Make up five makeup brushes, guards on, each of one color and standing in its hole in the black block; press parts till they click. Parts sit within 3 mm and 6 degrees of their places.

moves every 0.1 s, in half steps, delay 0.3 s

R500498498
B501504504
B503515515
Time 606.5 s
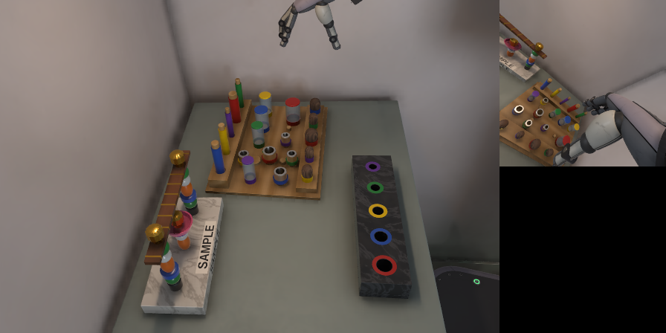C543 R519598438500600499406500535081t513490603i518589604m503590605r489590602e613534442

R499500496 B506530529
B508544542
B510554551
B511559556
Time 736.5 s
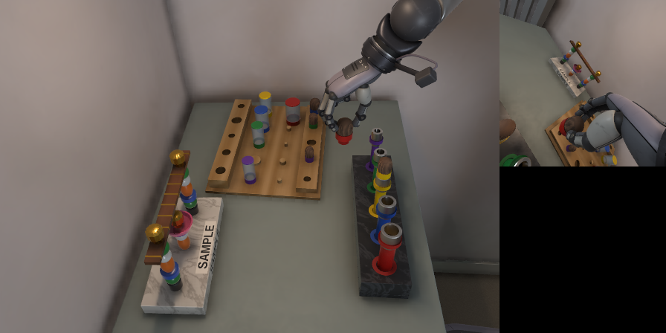C543 R531617399499600500400499495024t513520604i519557605m506556605r492536547e610570452

R532494362499484498500e436454430
R531514370500484500500e438462426
R526536394500488500500e441478434
R519552421500490500500
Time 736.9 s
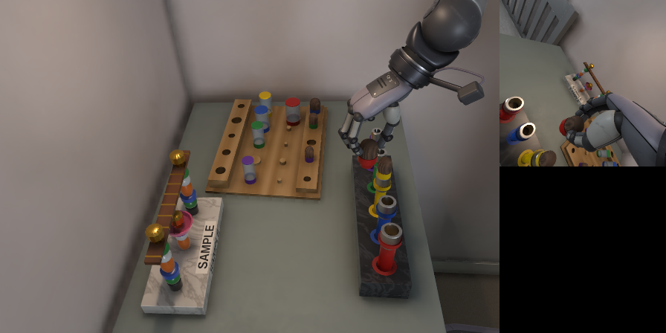C543 R536612377500600500401500486024t513520604i519557605m506556605r492536547e601560443

R512554452
R507548475
R503532490
hold
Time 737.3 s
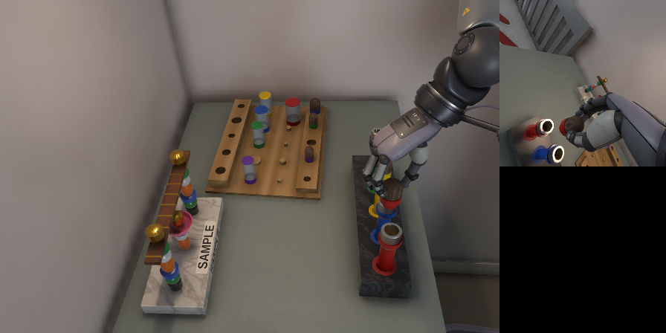C543 R540616359500600501402500479024t513520604i519557605m506556605r492536547e591555432

hold
hold
hold
R499504498502500496500t501518495i500492498m499491496
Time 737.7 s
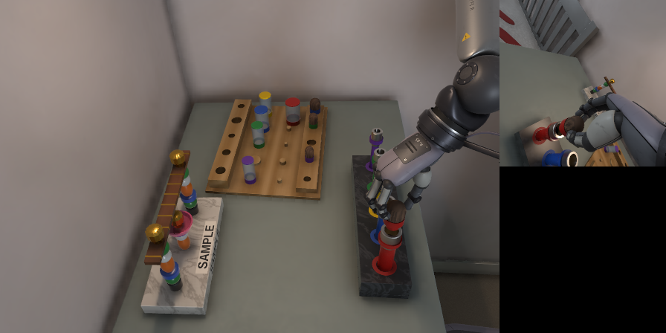C543 R541622356500600500403500478024t513520604i519557605m506556605r492536547e588556430

R496508498502500493500t502527490i499487496m499486494
R496510498502500493500t502528489i499486496m499485494
R499512498t503529489i498486496
R500510500i498486496
R500510500t503528489m500485494
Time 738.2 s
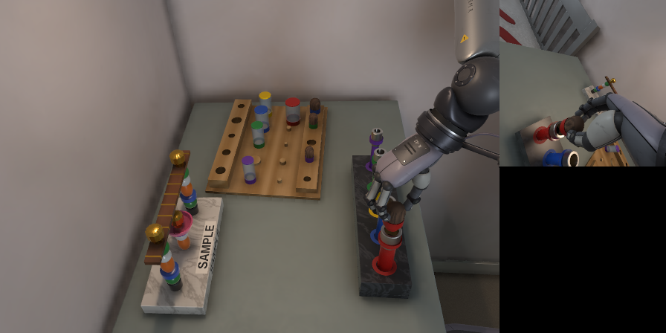C543 R541623356501600501403501478022t513521604i520557605m505556604r492536547e587556429

R500512500
R500514497
R502518499
R502520499
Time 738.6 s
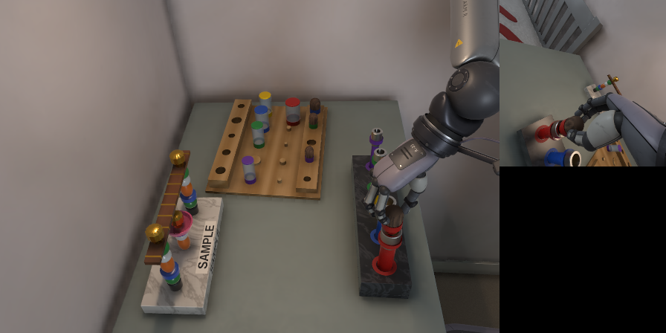C543 R541625356503600501403503477021t512522604i521556605m505555605r492536547e586557429

R500520500
R501524502500500497500
R501526502
R500530503
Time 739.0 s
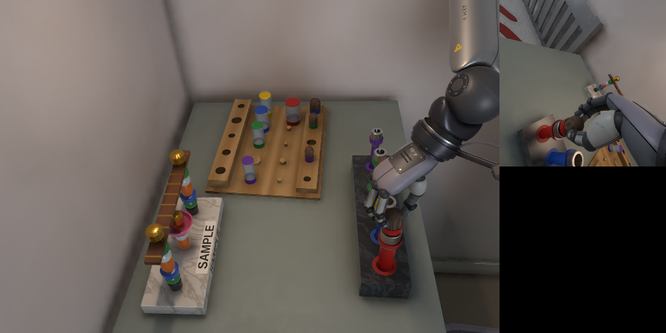C543 R541627356503600501403503477021t512522604i521556605m506555605r492536547e586557429

R498524501
hold
hold
hold
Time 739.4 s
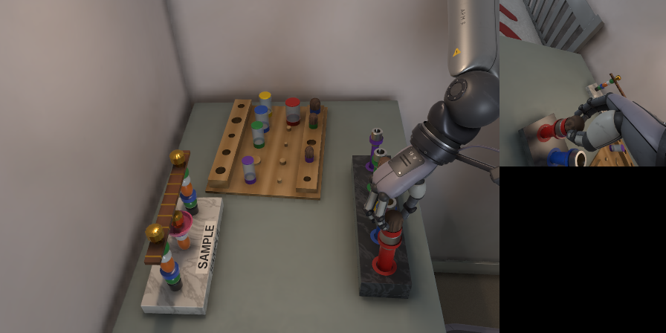C543 R541628356503600501403503477022t512521604i521556605m506555605r492536547e585558429

R500514500
R502508499t502523492i498490497m499490496
R500504497t501508498i499496499m500496499
R500502497t500499500i500501500m500501500
Rt500498500i500502500m501502500
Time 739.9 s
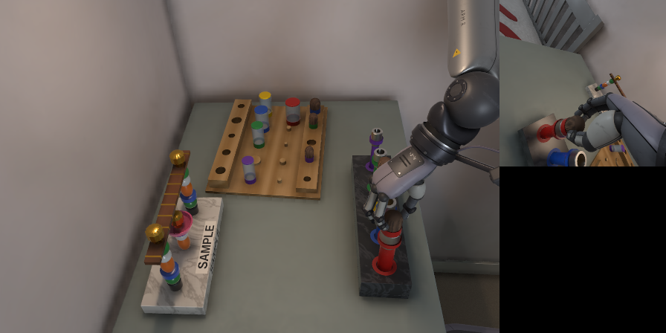C543 R541628356503600501403503477022t512521604i521555605m505555604r492536547e585558429

R499502498500500500500t500498500i500504500m500504500
Rt500497500i500504500m500504500
Rt500494500i500508501m500508501r500499504
Rt500495500i499506501
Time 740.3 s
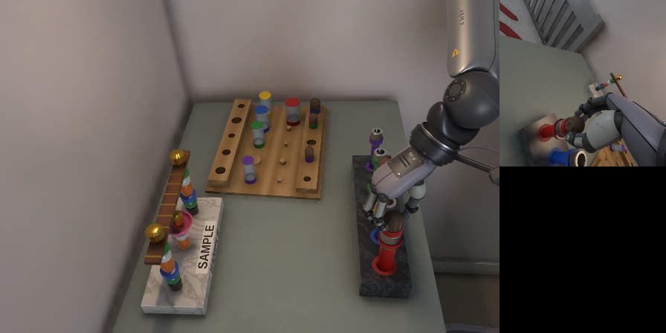C543 R541629356504600501403504477026t512518604i521557605m506557604r492536547e585558428

R502496499t500497500i499504500r500500505
R500482500r500499505
R499466506500502500500t501505500i500496500m500496500r500499504e513494510
R494450522501504502500t501510499i500496500m499496499e527492523
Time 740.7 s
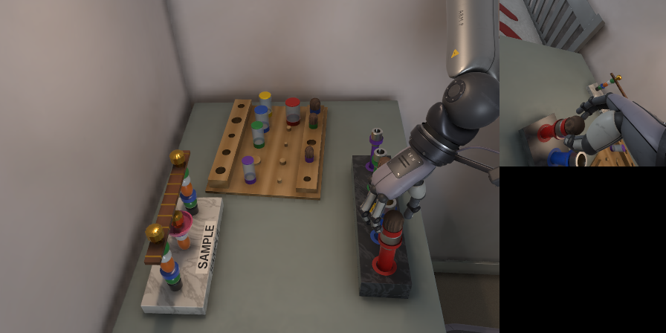C543 R541629356504600501403504477039t512513604i520565606m506564605r492535550e585558428

R488442544501508502500t500503500i500498500m500497500r500500501e539496536
R477452577501512502500t500507499i500496499m500496499e549506553
R467470604498516501500t501516496i499491498m500491498r500500498e556520566
R461496626498520501500t500504500i500498500m500498500r500499500e557536570
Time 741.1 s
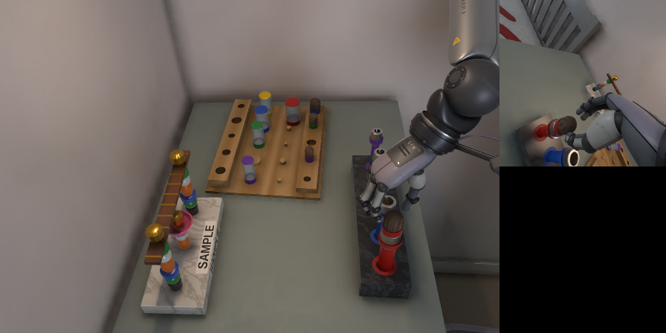C543 R540623358503600501402503479030t513519604i520562605m505562605r492534555e587557430

R458516635501522502500t500494501i500503501m500503501r500500501e554546567
R458532638501522502500
R458542635501522502500
R460550634501522502500
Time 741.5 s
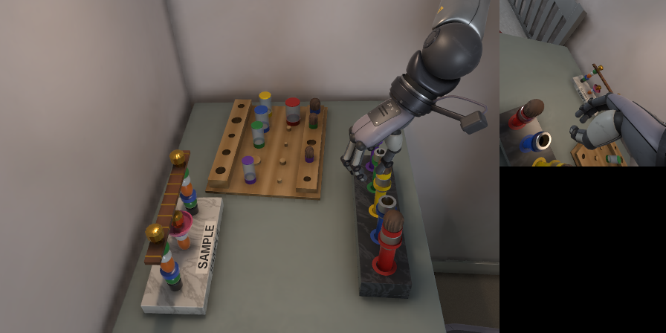C543 R535619375502600500401502487017t513527603i520557604m505557604r492533554e595559439

R460554631501522502500
R460558631501522502500
R461562629501520502500
R463568625501520502500e518548524
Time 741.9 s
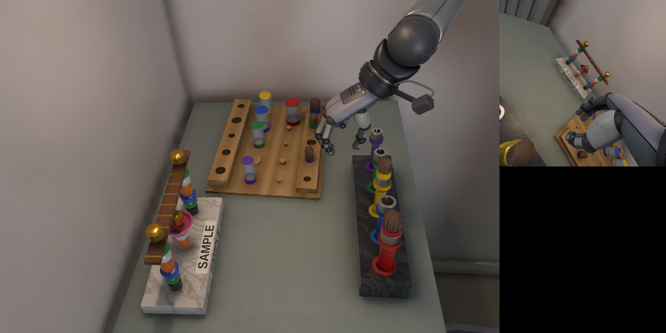C543 R528626397502600500400502500030t513518604i520561605m505561605r492534556e603567449

R466572615502518503500
R473576597501516502500
R479572575501512502500
R486562548501508502500
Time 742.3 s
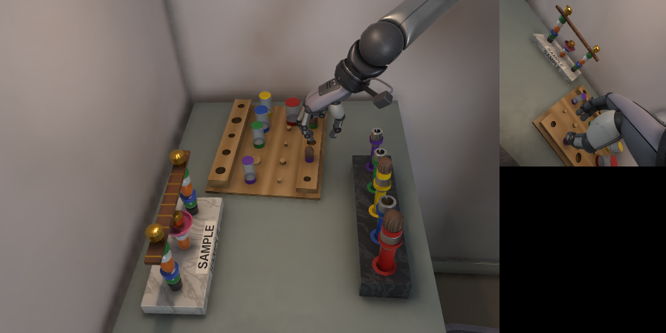C543 R521636418501600500401501511030t513518604i520561605m505561605r492534556e607574453

R492548526
R497530510
hold
hold
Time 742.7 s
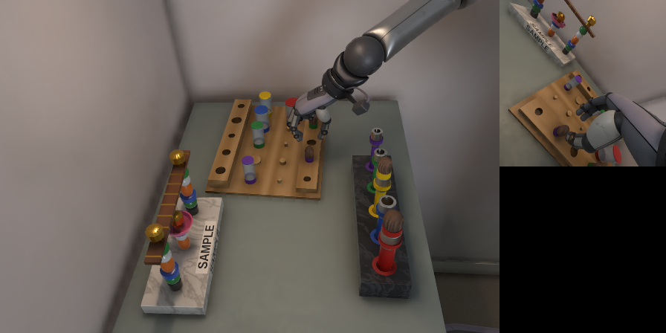C543 R518647430501600500402501518030t513518604i520561605m505561605r492534556e607580455

hold
hold
R500508497498502501500
R500518497
R503526498
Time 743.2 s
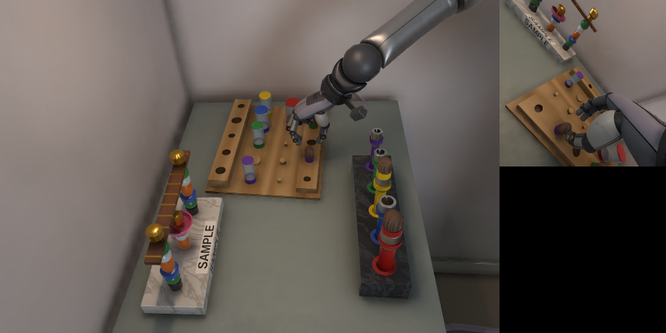C543 R518650431500600500402500518030t513518604i520561605m505561605r492534556e606581455

R502528499
R502526499
R500524497t500503500i500496500m500496500
R500520497t500509500i500490500m500495500
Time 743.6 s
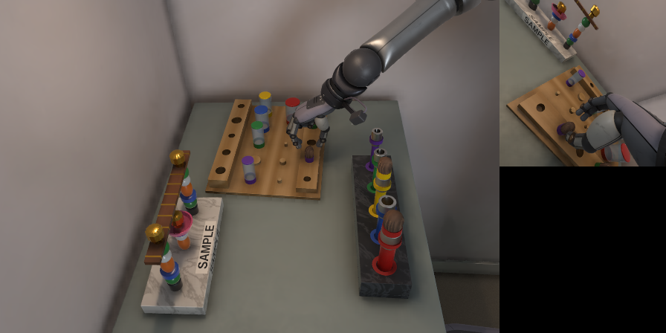C543 R518653431500600499402500519030t513518604i520561605m505561605r492534556e606582455

R500514497t500507500i500495500m500495500
Rt500503500i500494500m500495500
Rt500503500m500495500
R502500499t500500499i500498500m500499500
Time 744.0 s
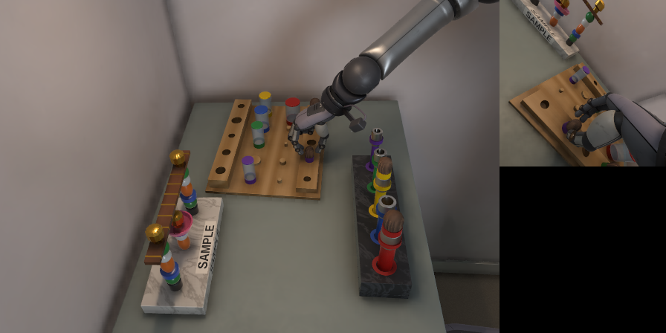C543 R518657431500600499402500519020t513523604i520555606m505557605r492534556e604583454

Rt500505499i499498499m500499499r500500498
Rt501507498i499497498
R500498497t501508499i500496499m500497499r500500497
R500486497
R500468497t500506499r500500498
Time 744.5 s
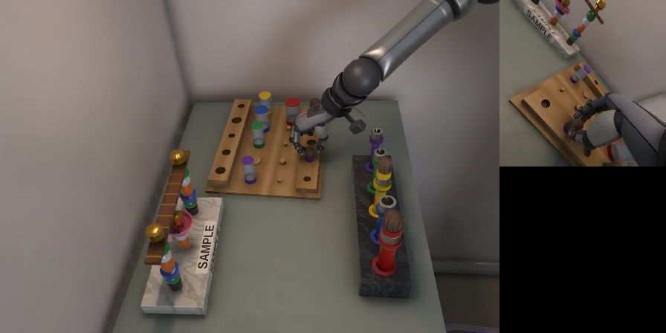C543 R518658431500600499402500519015t513525604i520552605m505554605r492534555e604583454

R503442498t500507498i499495499m500495499r500500498
R509420496r500500498
R520398487
R533386481t501508498r500500498e547478510
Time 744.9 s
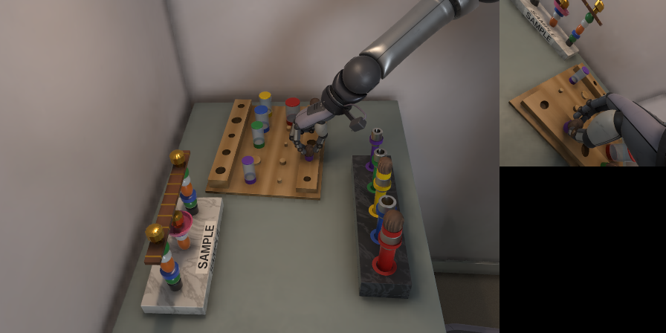C543 R518655431500600499402500519014t513526604i520551605m506554605r492534552e605583454

R550382473502498499500e557486513
R565388467502496499500t501509498m499495498r500500498
R576404461t501511497i499495499r500501498
R585420457500496500500i499495498
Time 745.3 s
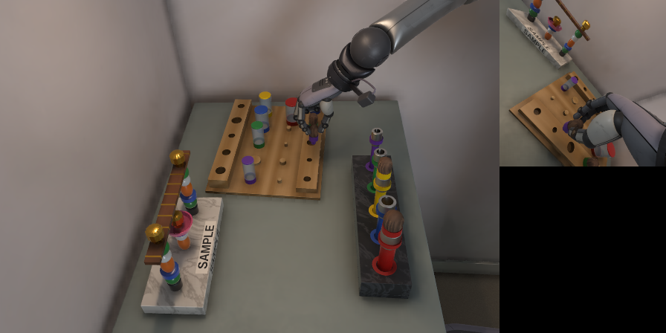C543 R521640429499600499402499519013t513526604i520551605m506553605r492534550e610579455

R590438453499496498500
R592450452499496498500t501511497r500501499
R584470455499496498500
R571490462
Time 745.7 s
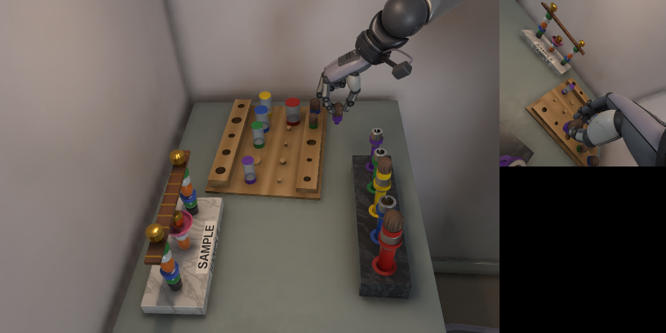C543 R533624423499600500401499517013t513526604i520550605m505553605r492535548e620578458

R550510473
R530520483502498499500
R513518490
hold
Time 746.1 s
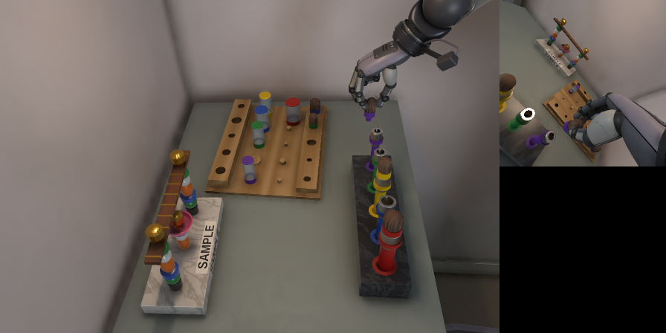C543 R546620417499600499401500515013t513526604i520551605m505553605r492536547e629582459

R500504497
hold
hold
hold
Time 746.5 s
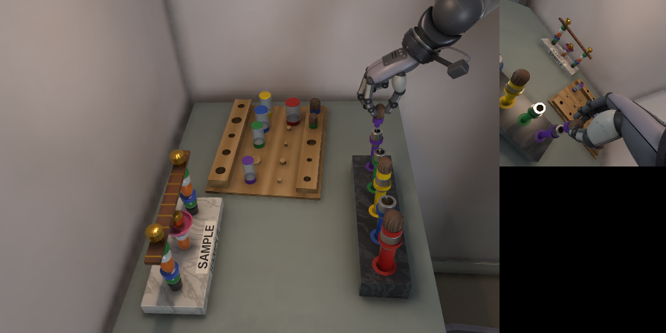C543 R549622415500600500401500514013t513526604i520551605m505553605r492536547e631585460

R498504497501500494500t501517494i499492497m500492496
R498508497500500490500t502519493i499491497m500490496
R498512497502500489500t502520492i498491497
R498512497t502521492i498490497m500490496
R499510498m499489495
R499510498500500500500t502523490i498488496m499487494
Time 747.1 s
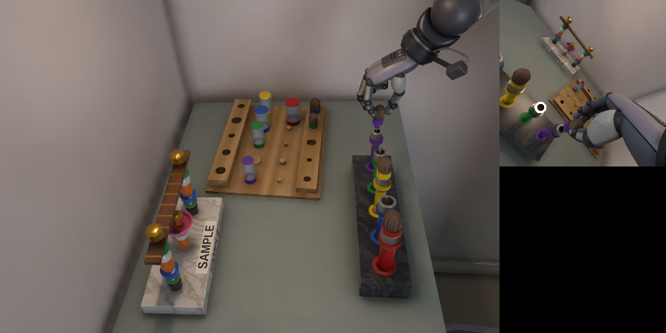C543 R549623415502600500401502514012t513527604i520550605m505552605r492536547e630584460

R500510497t503528487i497486495m499485493
R500512497t503529486i497486494
R502516499t503529486m499484492
R502520499
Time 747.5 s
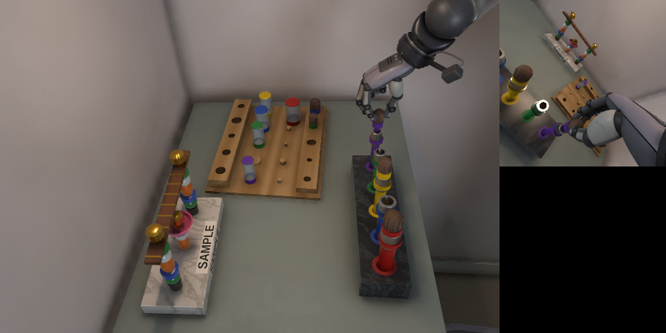C543 R549625415505600501401505514011t513527604i520550605m505552605r492536547e628583459

R502522499
R503524500499500498500
R501526502
R501528502
